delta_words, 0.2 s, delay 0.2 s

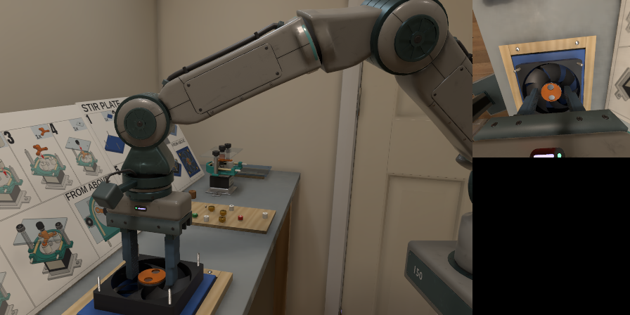R -118 290 511, 0 100 0, -96 0 27, 52. Base. Camera 341, 0 22 98, 100 -2 0

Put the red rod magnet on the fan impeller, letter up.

R right 2 up 14 away 3 tipaway 0 B500500500
